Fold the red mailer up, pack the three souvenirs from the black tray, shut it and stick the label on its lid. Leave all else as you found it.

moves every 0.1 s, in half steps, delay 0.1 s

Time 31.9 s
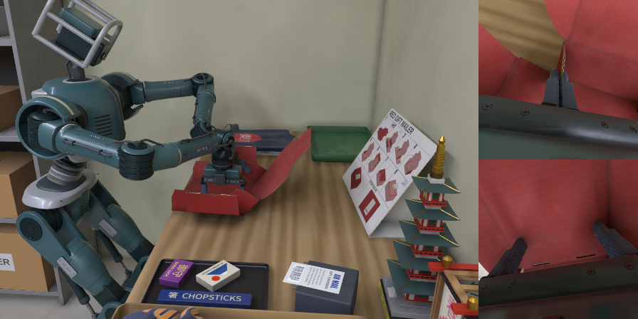C521 R487657557500600500599500484108e436598501 L507644598576564509501513401002e464581663

L492506501496500475500
L498502500497500491500
hold
hold
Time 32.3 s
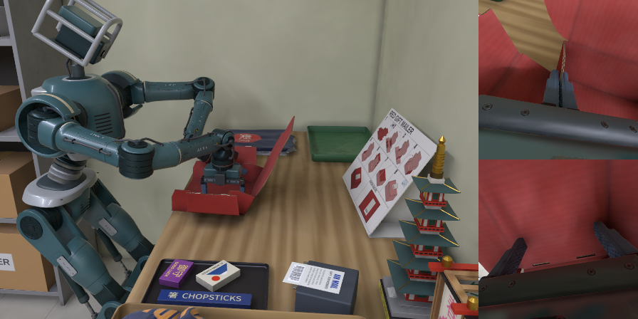C521 R487657557500600500599500484108e436597502 L505645598587549507503509400002e465585661

hold
hold
L502502498
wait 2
R495466495
R492424490
R494396487500500500500
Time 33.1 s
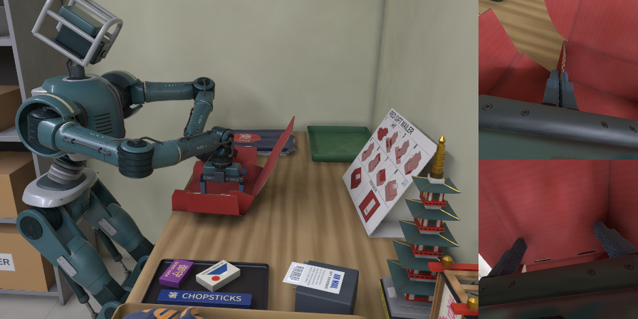C521 R486652557500600500599500485108e435596501 L505645598587549507503509400002e465585661

R493402483501500504500
R496424463502500514500
R500452445504500525500
R500476443504500525500
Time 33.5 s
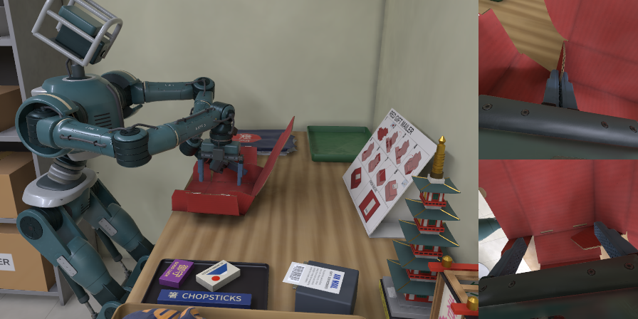C521 R485634550493600501599507485108e435588498 L505645598587549507503509400002e465585661

R500494453502500521500e497492495
R501514474502500513500
R501526492
R500522500
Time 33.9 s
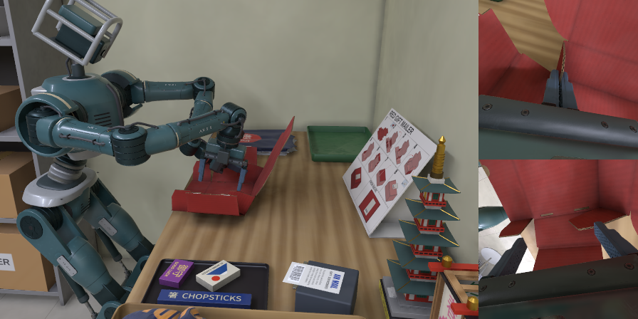C521 R485633542480598504597520485108e434586497 L505645598587549507503509400002e465585661

hold
hold
L502502498500500500518
hold
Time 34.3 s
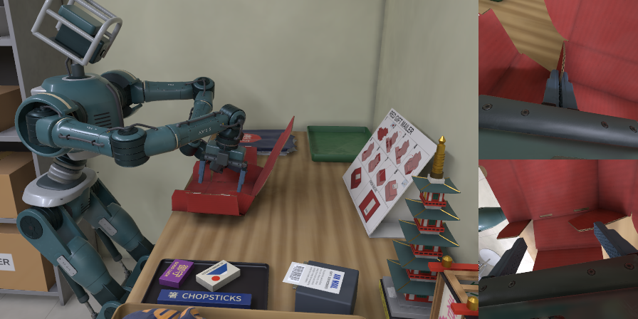C521 R485634542482598503597519485108e434587496 L505645598587549507503509400002e465585661

L502500500
hold
L496496499500500500503
L465476500499502508500
